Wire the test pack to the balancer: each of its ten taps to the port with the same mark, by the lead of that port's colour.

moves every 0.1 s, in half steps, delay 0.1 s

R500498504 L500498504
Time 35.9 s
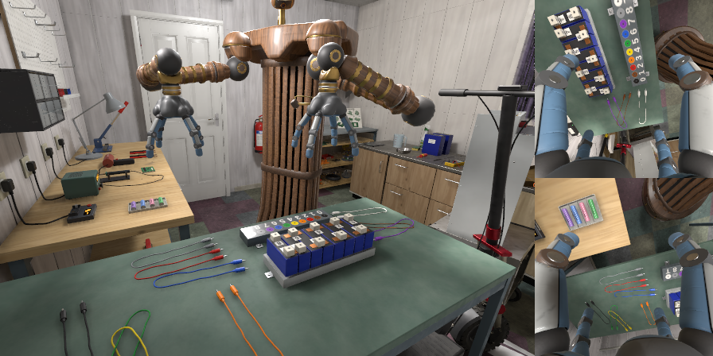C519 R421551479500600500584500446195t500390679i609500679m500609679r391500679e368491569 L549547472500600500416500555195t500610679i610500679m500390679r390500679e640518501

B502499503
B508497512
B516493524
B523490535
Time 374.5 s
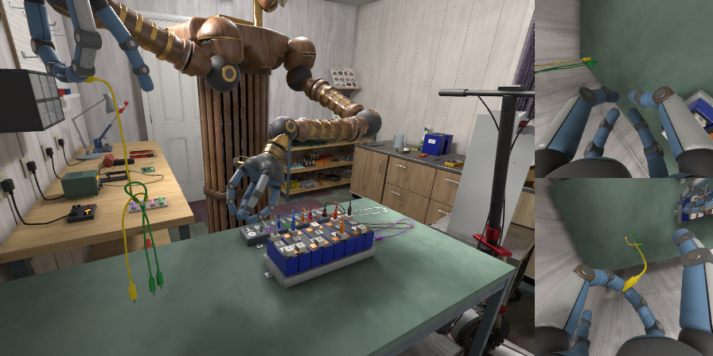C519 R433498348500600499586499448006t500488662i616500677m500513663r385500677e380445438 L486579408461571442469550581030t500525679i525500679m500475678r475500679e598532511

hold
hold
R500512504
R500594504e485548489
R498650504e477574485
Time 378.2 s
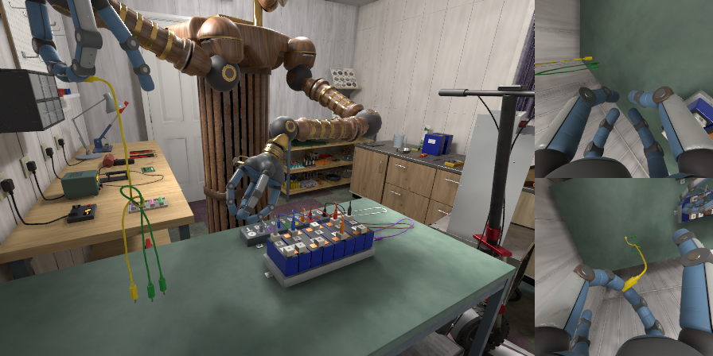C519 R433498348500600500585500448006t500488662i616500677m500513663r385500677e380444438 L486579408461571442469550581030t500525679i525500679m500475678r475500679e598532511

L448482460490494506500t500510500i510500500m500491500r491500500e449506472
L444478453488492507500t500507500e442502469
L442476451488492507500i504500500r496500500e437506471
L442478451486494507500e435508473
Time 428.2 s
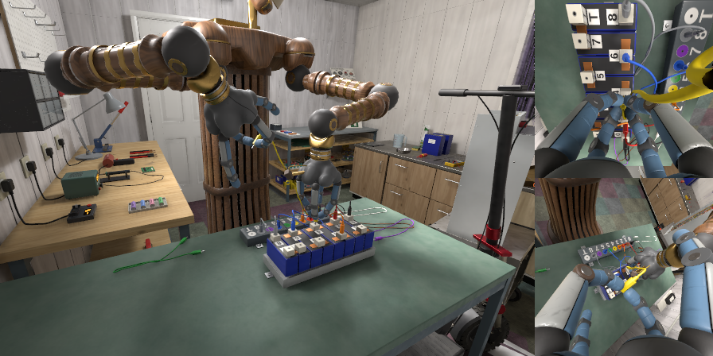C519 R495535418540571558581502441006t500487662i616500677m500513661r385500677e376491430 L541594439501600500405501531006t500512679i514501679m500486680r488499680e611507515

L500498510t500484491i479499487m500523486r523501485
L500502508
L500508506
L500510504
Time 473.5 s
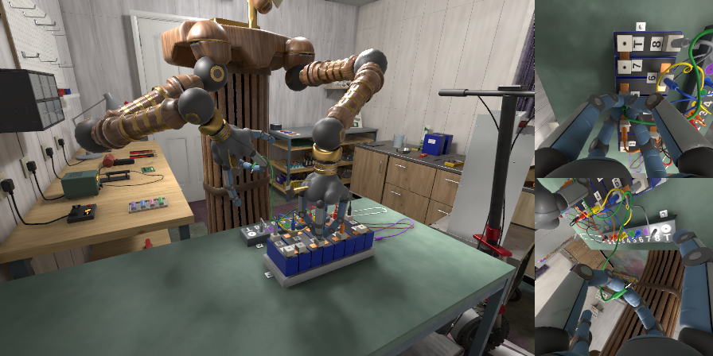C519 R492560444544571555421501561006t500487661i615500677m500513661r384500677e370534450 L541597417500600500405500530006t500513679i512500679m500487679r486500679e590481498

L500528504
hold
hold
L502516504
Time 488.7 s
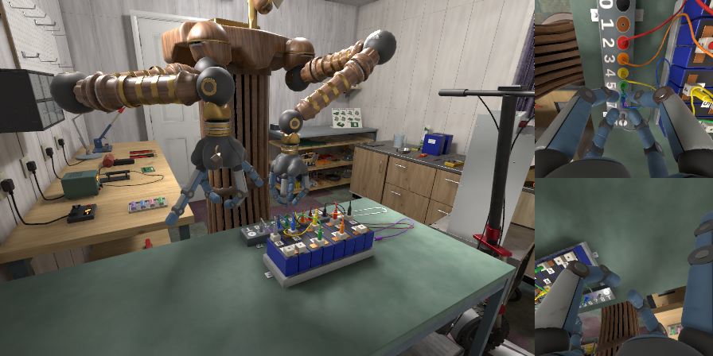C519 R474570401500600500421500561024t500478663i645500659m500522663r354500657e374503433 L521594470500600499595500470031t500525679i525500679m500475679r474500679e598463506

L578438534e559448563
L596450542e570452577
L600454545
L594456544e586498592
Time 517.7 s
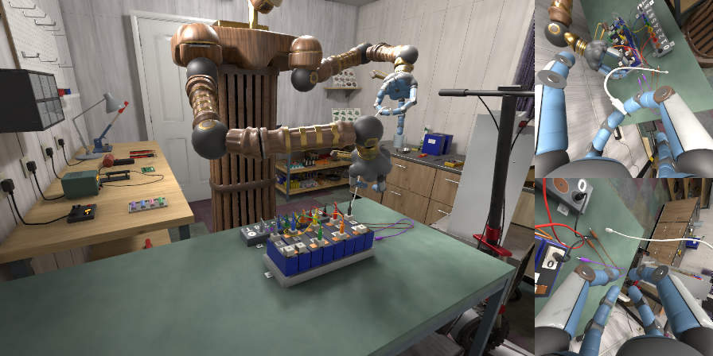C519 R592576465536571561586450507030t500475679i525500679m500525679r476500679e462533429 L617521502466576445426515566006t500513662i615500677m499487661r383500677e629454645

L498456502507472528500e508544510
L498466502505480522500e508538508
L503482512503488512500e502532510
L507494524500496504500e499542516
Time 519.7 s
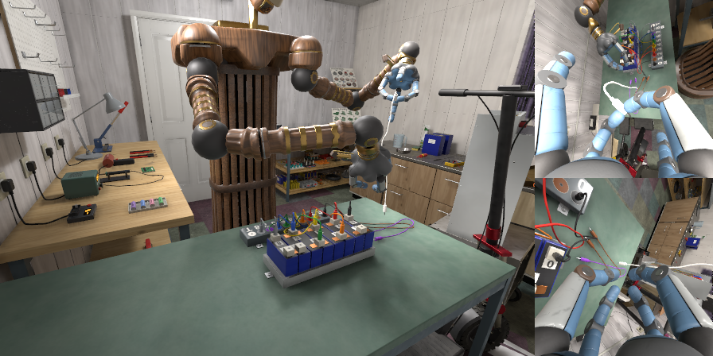C519 R592576466536571561586450507030t500475679i525500679m500525679r476500679e462534429 L629510525463571439411493545006t500513662i615500677m499487661r383500677e627517650

hold
hold
L494498502
L492498502
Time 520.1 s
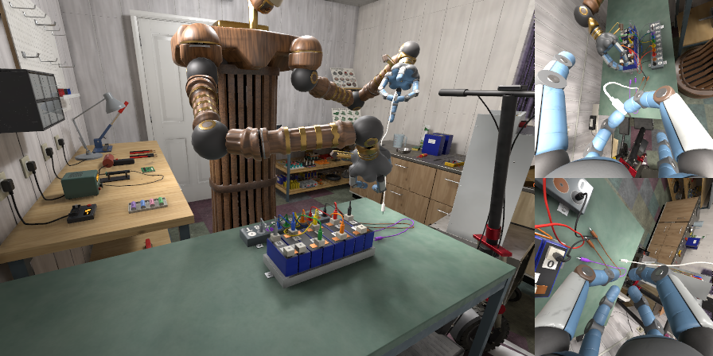C519 R592576465536571561586450506030t500475679i525500679m500525679r476500679e462533429 L629510525463571440411492545006t500513662i615500677m499487661r383500677e627517650

hold
hold
hold
hold
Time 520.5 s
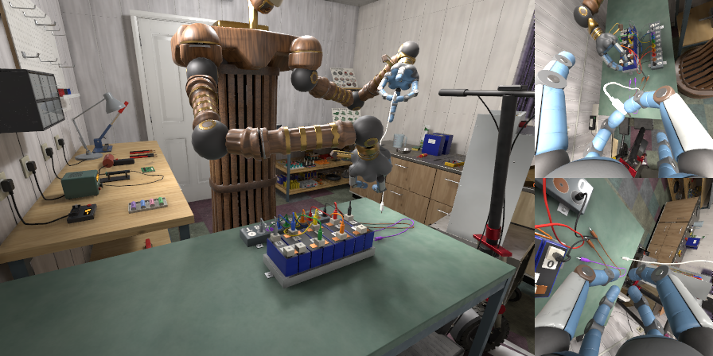C519 R592576465536571561586450507030t500475679i525500679m500525679r476500679e462533429 L628510525463571440411492545006t500513662i615500677m499487661r383500677e626517651

hold
hold
hold
hold
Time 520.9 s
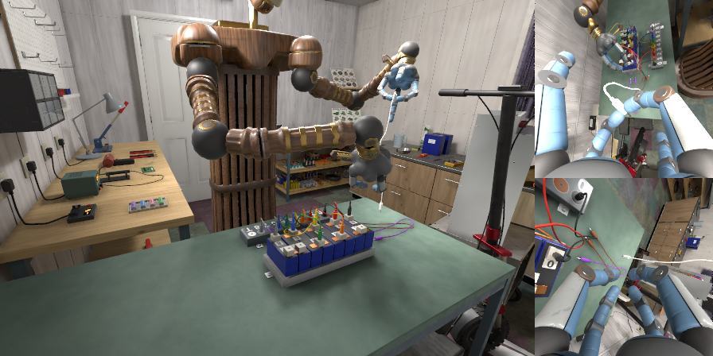C519 R592576465536571561586450507030t500475679i525500679m500525679r476500679e462533429 L628510525463571440411492545006t500513662i615500677m499487661r383500677e627517651

hold
hold
hold
hold
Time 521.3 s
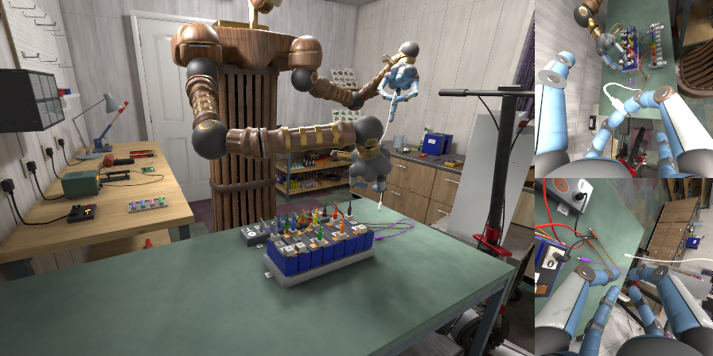C519 R592576465536571561586450507030t500475679i525500679m500525679r476500679e462533429 L628510525463571440411492545006t500513662i615500677m499487661r383500677e627517651

hold
hold
hold
hold
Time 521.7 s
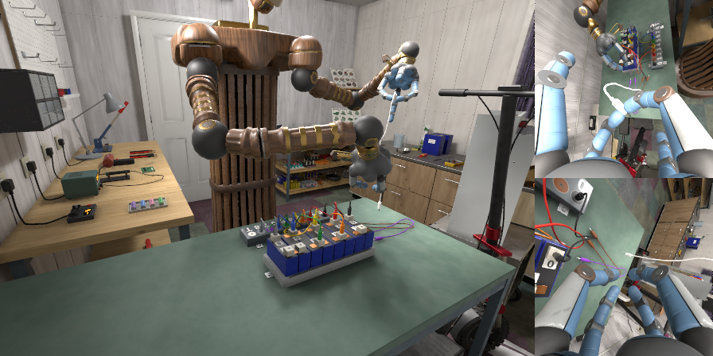C519 R592576465536571561586450507030t500475679i525500679m500525679r476500679e462533429 L628510525463571440411492545006t500513662i615500677m499487661r383500677e626517651

hold
hold
hold
hold
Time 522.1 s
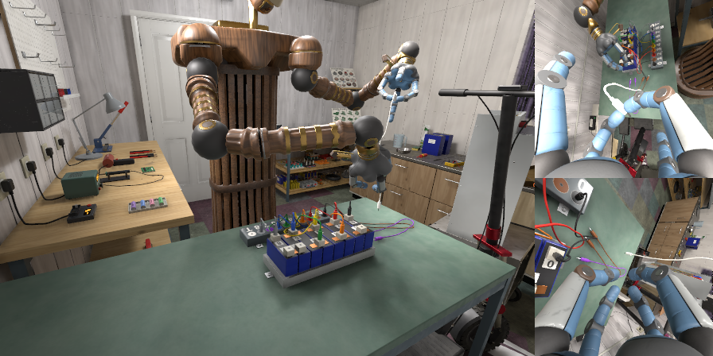C519 R592576465536571561586450507030t500475679i525500679m500525679r476500679e462533429 L628510525463571440411492545006t500513662i615500677m499487661r383500677e627517651

hold
hold
hold
hold
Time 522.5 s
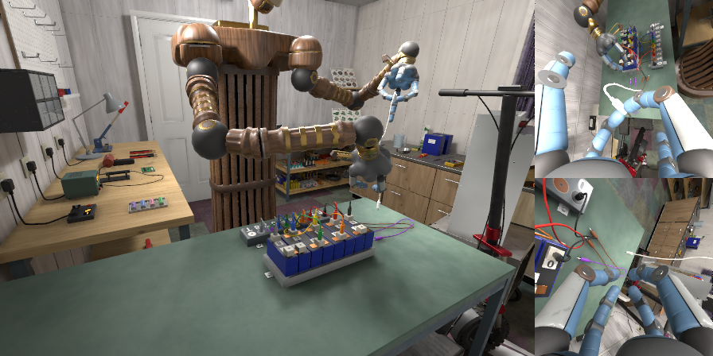C519 R592576465536571561586450507030t500475679i525500679m500525679r476500679e462533429 L628510525463571440411492545006t500513662i615500677m499487661r383500677e627517651

hold
hold
hold
hold
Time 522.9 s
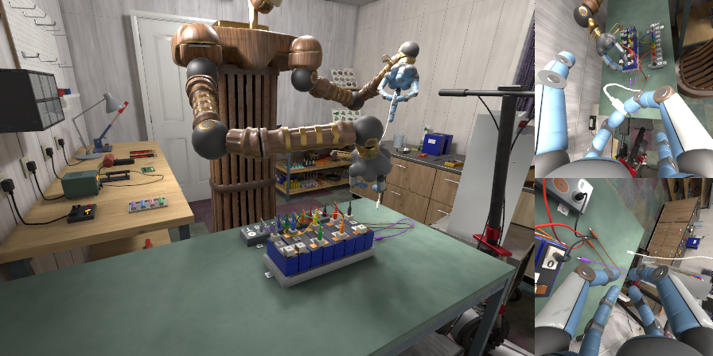C519 R592576465536571561586450507030t500475679i525500679m500525679r476500679e462533429 L628510525463571440411492545006t500513662i615500677m499487661r383500677e627517651

hold
hold
hold
hold
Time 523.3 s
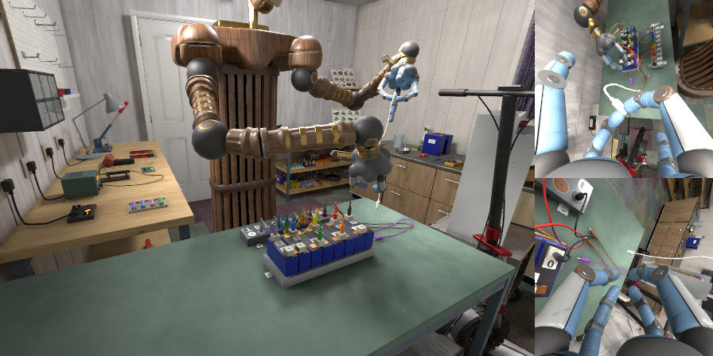C519 R592576465536571561586450507030t500475679i525500679m500525679r476500679e462533429 L628510525463571440411492545006t500513662i615500677m499487661r383500677e627517651

hold
hold
hold
hold
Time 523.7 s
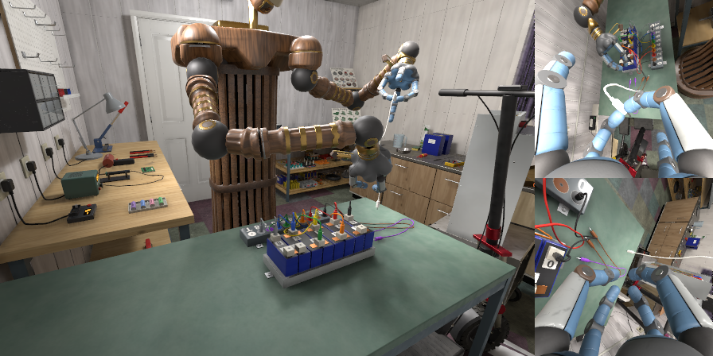C519 R592576465536571561586450507030t500475679i525500679m500525679r476500679e462533429 L628510525463571440411492545006t500513662i615500677m499487661r383500677e627517651

hold
hold
hold
hold
L492518492e503534480
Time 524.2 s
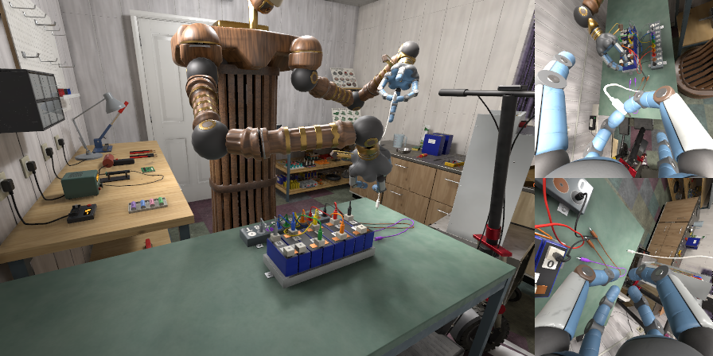C519 R592576465536571561586450507030t500475679i525500679m500525679r476500679e462533429 L628510525463571440411492545006t500513662i615500677m499487661r383500677e627517651

L485538483e502568462
L483546479e498582456
L483546479e494580454
L481548479e489586446
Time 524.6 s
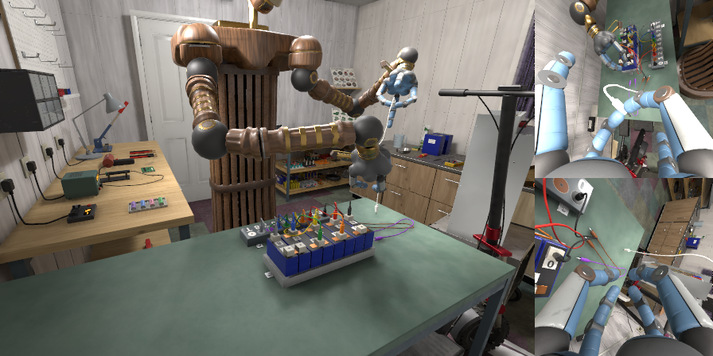C519 R592576465536571561586450507030t500475679i525500679m500525679r476500679e462533429 L627517521463571440411492545006t500513662i615500677m499487661r383500677e626528644

L479552479e486578451
L473566469
L466582460
L462594452
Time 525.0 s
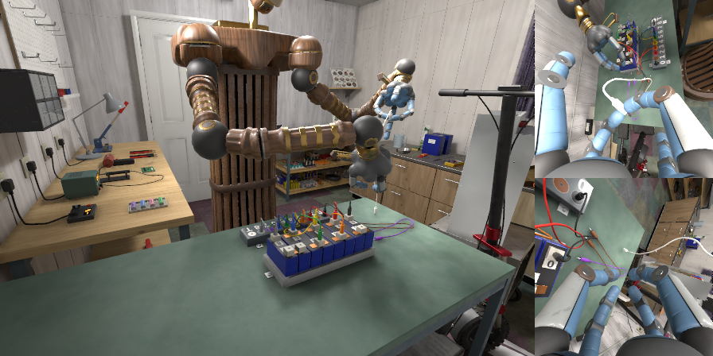C519 R592576465536571561586450507030t500475679i525500679m500525679r476500679e462534429 L622530515463570440411492545006t500513662i615500677m499487661r383500677e623546635

L460598450e461568470
L458600450m502514490r501500500e457564472
L458600450500498498500e453562472
L460600450e451560470
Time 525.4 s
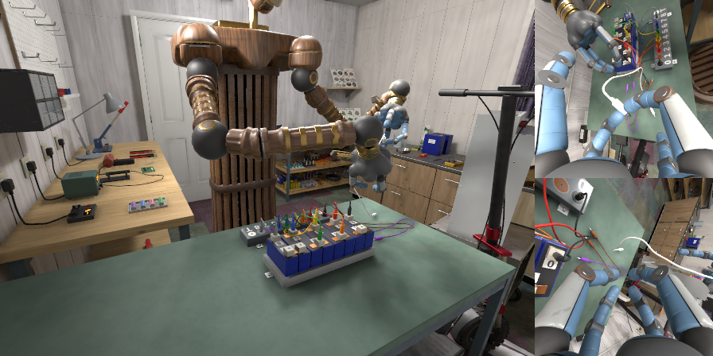C519 R592576465536571561586450507030t500475679i525500679m500525679r476500679e462533429 L614553504463570440411492546006t500513662i615500677m499487661r383500677e613562628

L460598450e453554470
L462588450e459546470
L464576452e479524479
L464568452e491514482
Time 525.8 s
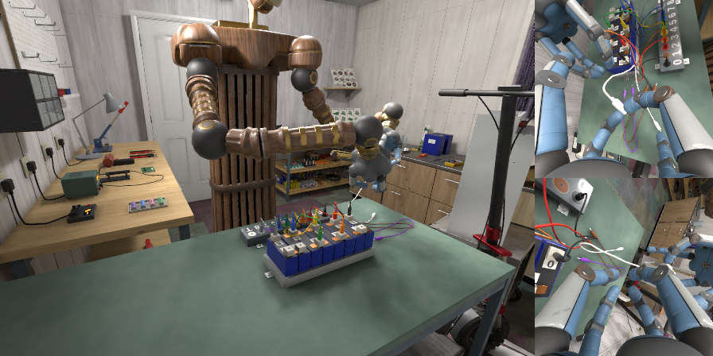C519 R592576465536571561586450507030t500475679i525500679m500525679r476500679e462533429 L606574492463570439411493545006t500513662i615500677m500487662r384500677e602574622

L466560454e491518474
L468542451e494518462
L468520449e504512456
L472494453e518504455
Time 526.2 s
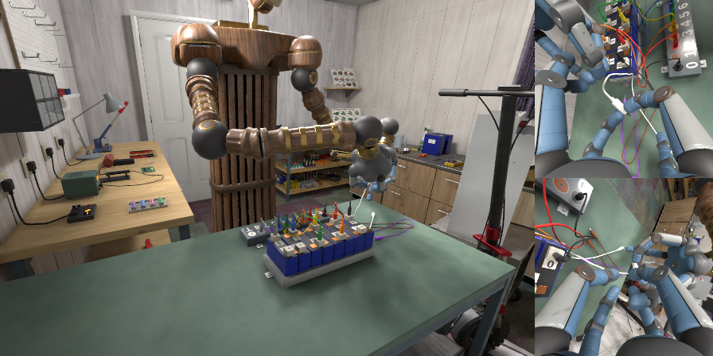C519 R592576466536571561586450507030t500475679i525500679m500525679r476500679e462533429 L599588480463570439411493545006t500513662i615500677m500487662r384500677e600578616

L478472459e522500453
L482464465e514504449
L483466471e510504453
L487478485
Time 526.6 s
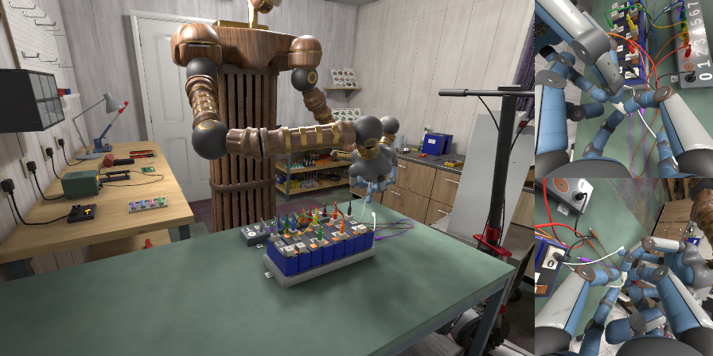C519 R592576465536571561586450507030t500475679i525500679m500525679r476500679e462533429 L595584470463571440411493545006t500513662i615500677m500487662r384500677e604579606

hold
L498496502
hold
Ri500499500
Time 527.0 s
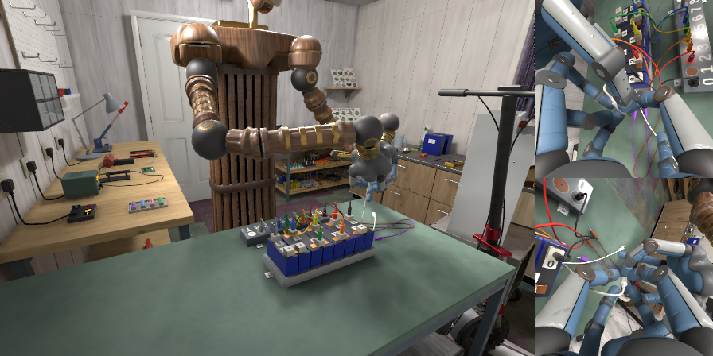C519 R592576465536571561586450506030t500475679i525501679m500525679r476500679e462533429 L594581468464571439411493545006t500513662i615500677m500487662r384500677e605579603

hold
hold
Rt500505500i495499500m500495500r506500500
hold
Rt500505500i495499500r506500499
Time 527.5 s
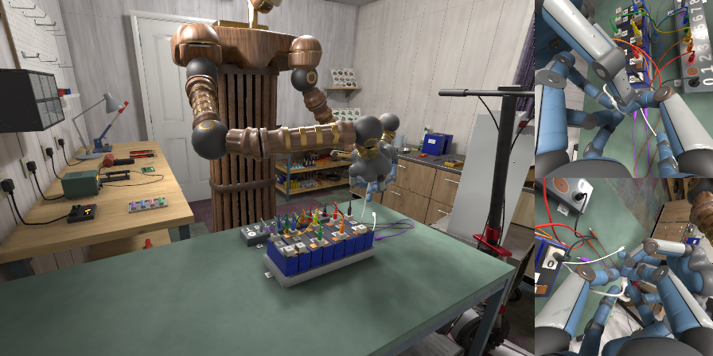C519 R592576465536571561586450506029t500476679i525501679m500524679r476500679e462533429 L594581468464571439411493545006t500513662i615500677m500487662r384500677e604579603

Rt500505500i494499499m500495500r507500499
Rt500505500i493499499m500495500r506500500
Rt500505500i493499499m500495500
Rt500506500i492499499m500494500r506500500
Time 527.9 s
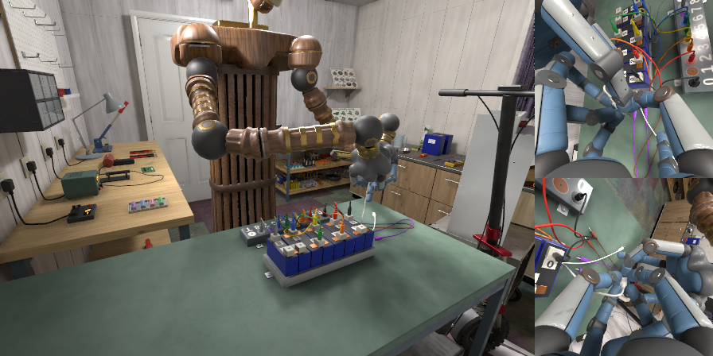C519 R592576466536571561586450506016t500483679i521501680m500518679r484500679e462533429 L594581468464571439411493545006t500513662i615500677m500487662r384500677e604579603

Rt500501499i491499498m500494499r501500499
Ri491499498m500494499
Rt500499499i490498498m500499499
Ri490498497 Lm500514489r501500500
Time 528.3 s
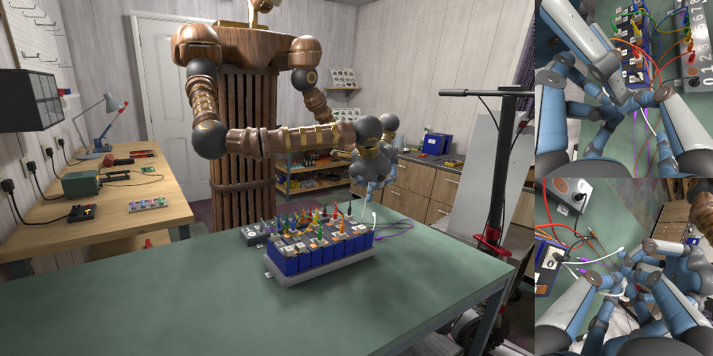C519 R592575465536570561586450506010t500484679i518502681m500514680r485500680e462533429 L594581468464571439411493545006t500513662i615500677m500487662r384500677e604579603

Ri489498497
Rt500505498i489498494m500493497r506500497
Rt500512493i480498487m500482490r517500490
Rt500518489i470498480m500473483r526500483
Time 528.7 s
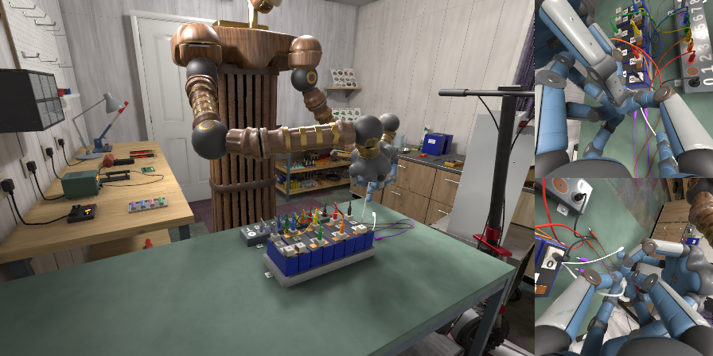C519 R592575466536570561586450506011t500484679i515502682m500514679r485500679e462533429 L594581468464571439411493545006t500513662i615500677m500487662r385500677e604579603

Rt500519488i469497478m500472481r528501481
Ri471496480r527501482
hold
hold
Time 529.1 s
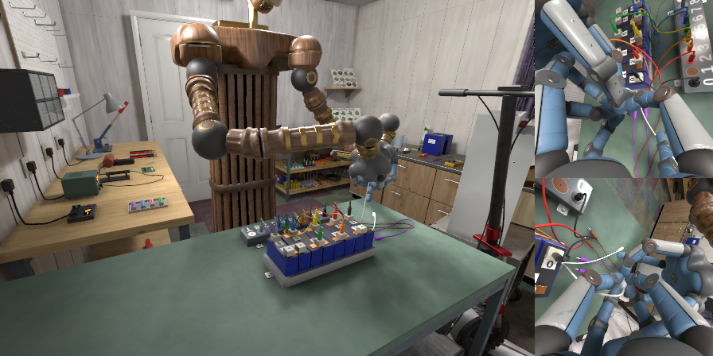C519 R592576466536570561586450506007t500485678i513503680m500512678r487500678e462533429 L594581468464571439411493545006t500513662i615500677m500487662r385500677e604579603

Rm499473482 Le512492501
Le531476511
Le545462518
Le549456520
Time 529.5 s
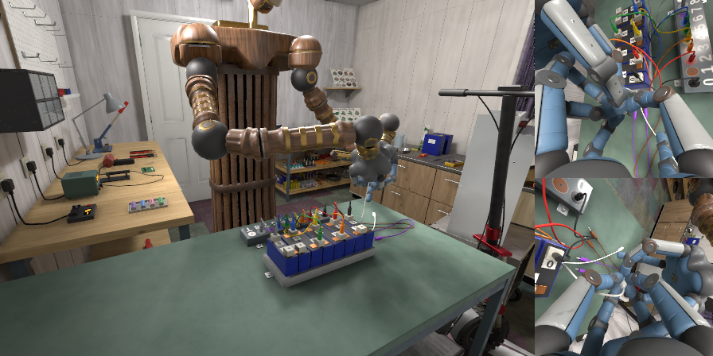C519 R592576466536570561586450506006t500485678i513503680m500511678r487500678e462533429 L593581468464571439411493545006t500513662i615500677m500487662r385500677e607577604

Le549454518
Ri472495481 Le549452516
Le547452514
Le545450512
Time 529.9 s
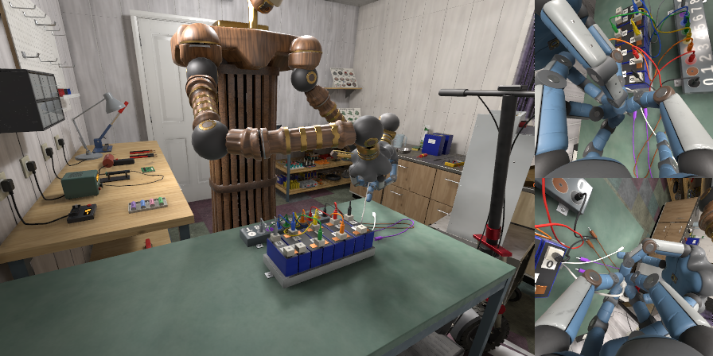C519 R592576466536570561586450506006t500485678i513503680m500511678r487500678e462533429 L594581468464571439411493545006t500513662i615500677m500487662r385500677e617567609

Le545448510
Le542446508
Le542444506
Ri472494481m498474482 Le540444504
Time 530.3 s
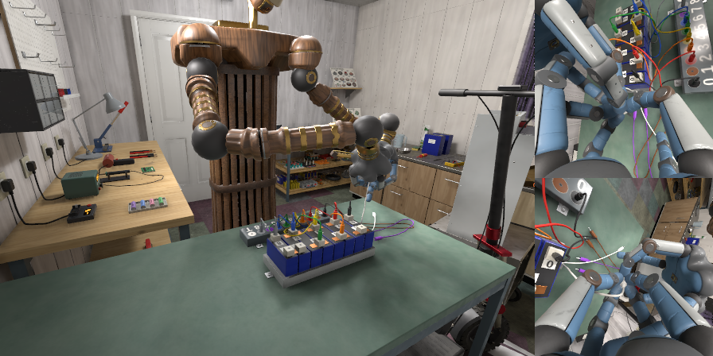C519 R592576466536570561586450506006t500485678i513503680m500511678r487500678e462533429 L594581468464571439411493545006t500513662i615500677m500487662r385500677e626556612

Le538444502
Le538442500
Le536440496
Rt499519488i472493482 Le534440494
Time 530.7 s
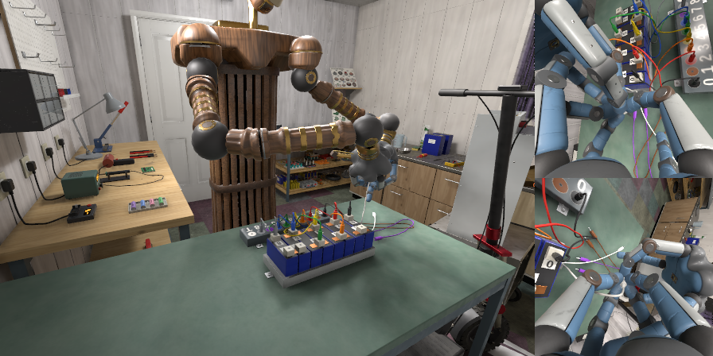C519 R592576466536570561586450506006t500485678i513503680m500511678r487500678e462534429 L594581468464571439411493545006t500513662i615500677m500487662r385500677e635543613

Le534438492
L498498502e532438491
Le522454491
hold
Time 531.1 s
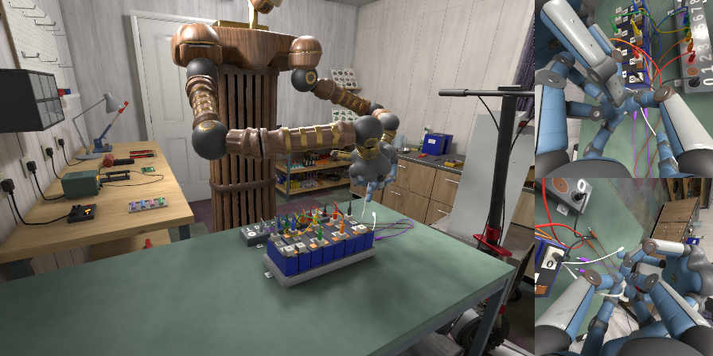C519 R592576466536570561586450506006t500485678i513503680m500511678r487500678e462534429 L594581468464571439411493545006t500513662i615500677m500487662r385500677e642530613

hold
Lt500493495m500510493
Rt499519488i473492482m498474482 Lt500497498m500504498
Lt500501500m500499500
hold
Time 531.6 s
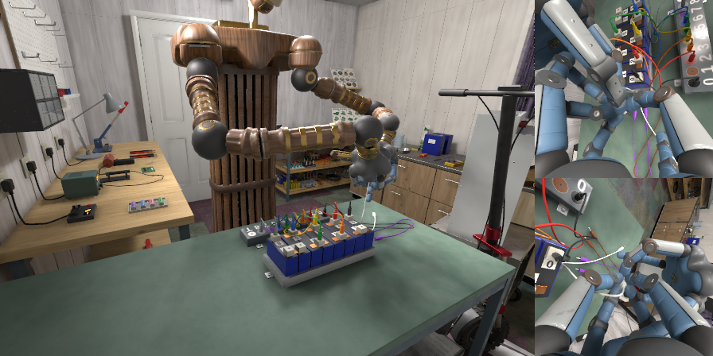C519 R592576466536571561586450506006t500485678i513503680m500511678r487500678e462533429 L594581468464571439411493545007t500514663i615500677m500487662r385500677e643527613

Lt500502499m500498499
Rt499514491i480492488m498481488r520501488 Lt500502499m500498499
Rt499514492i481492489m498482489r519501488 Lt500505499i506500497m500494500r494500497
Rt499515491 Lt500506499i518500491m500494500r484500492
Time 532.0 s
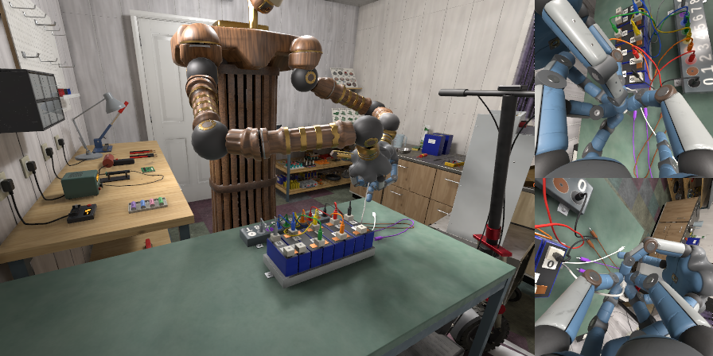C519 R592576465536571561586450506007t500485678i513502680m500511678r487500678e462533429 L594581468464571439411493545012t500517663i615500677m500485662r385500677e643527613

Rt499515491 Lt500506499i520500489m500495501r483500491
Lt500503500i519500488m500497501r480500488
Rt499516490i479493487m498481488r521501487 Lt500500501i517501488r485500489
Rt499518489i477494485m497478486r523501485 L498502506i516501488r487500490
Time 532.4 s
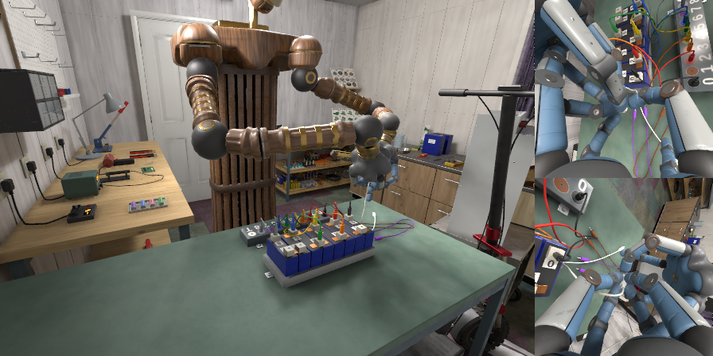C519 R592576465536571560586450507007t500485679i513501680m500511678r487499678e462533429 L594582468464571440411493545024t500523662i628499671m500479662r368500668e643527613

Rt499520488i474494483m498476484r526501483 L500506510i517501487
Rt499520487i473494482m498474483r527501482 L503508512i517501487
Rt499520487m498475483 L503512516i515501487r498500498
Rt499520487 L507522526i516501485
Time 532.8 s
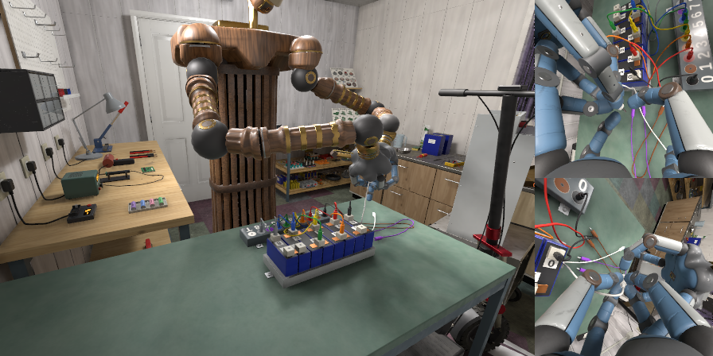C519 R592576465536571560586450507006t500485679i513501680m500511678r487499678e462533428 L595583470464571440411493545024t500522663i637500665m500479663r355500659e642528614

L512526535i514501487
Rt499518489i477493486m498478486r524501484 L522512551i507500493e484492553
Rt499515491i482493489m498483489r520501487 L529490561i501499499e487474561
Rt499515491 L533460565i495499505e489456565
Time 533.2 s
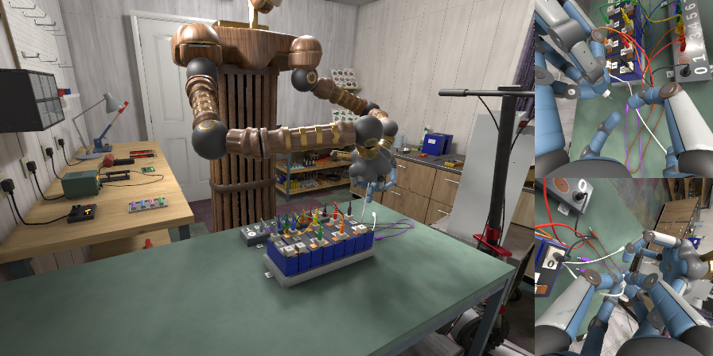C519 R592576465536571561586450507006t500485679i513501680m500511678r487499678e462533429 L598588478464571439411493545024t500522663i651501652m500479663r354500657e638528623

Rt499516490 L537436564
Rt499516490i482494489 L537426562
Rt499516490 L535430560502500500500
Rt499516490 L535452560512498495500
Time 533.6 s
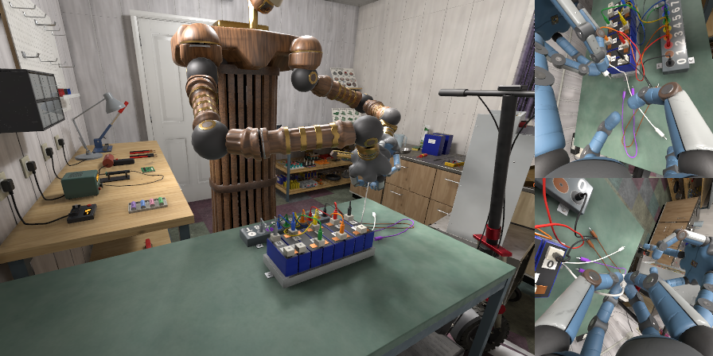C519 R592576466536571561586450506007t500485679i513501680m500511678r487499678e462533429 L606576492464571439411493545024t500522663i647500657m500479663r354500657e634518639

Rt499516490 L537486556524496491500
Rt499516490 L528538539537494484500e540418460
Rt499516490 L517584523549492478500
Rt499516490 L515602515555488473500
